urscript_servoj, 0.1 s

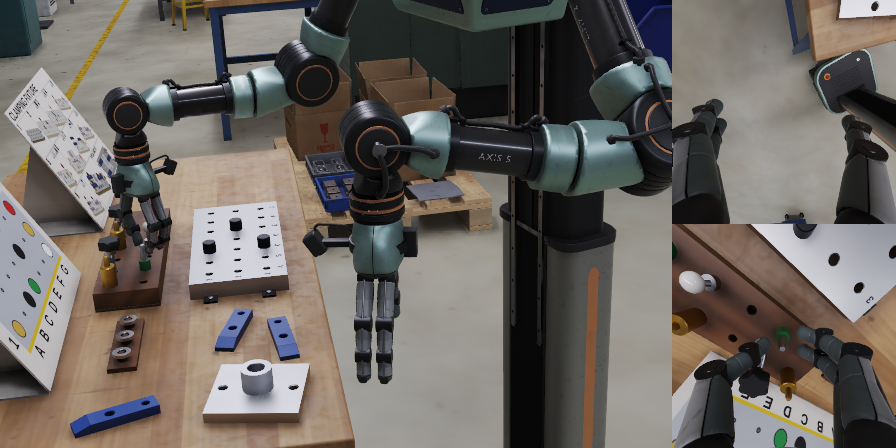R joints 19 11 73 11 -92 -119, 515 -323 59, -1 0 -100, -43 90 0, 29, tips 0 -24 145, 12 22 146, -12 23 147. L joints -9 40 116 40 -102 74, 372 371 161, 0 0 -100, -55 -84 0, 126, tips 0 75 145, 12 -74 147, -12 -74 147. Torso joints 944. Base. Camera 761 1272 692, -33 -87 -37, -92 38 -6
servoj([0.3250, 0.1958, 1.2656, 0.1862, -1.6017, -2.0771]) # right
rq_move(196) # right
set_thumb([0.000, -0.024, 0.145]) # right
set_index([0.012, 0.022, 0.146]) # right
set_middle([-0.012, 0.023, 0.147]) # right
servoj([-0.1504, 0.6901, 2.0299, 0.6925, -1.7742, 1.2855]) # left
rq_move(0) # left
set_thumb([0.000, 0.075, 0.145]) # left
set_index([0.012, -0.074, 0.147]) # left
set_middle([-0.012, -0.074, 0.147]) # left
set_torso([0.944])
set_base([0.000, 0.000, 0.0000])

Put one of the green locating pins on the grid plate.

servoj([0.3557, 0.1845, 1.1476, 0.1787, -1.5093, -2.1492]) # right
set_thumb([0.000, -0.023, 0.145]) # right
servoj([-0.1539, 0.6934, 2.0336, 0.6954, -1.7724, 1.2890]) # left
set_base([0.000, 0.000, -0.0002])
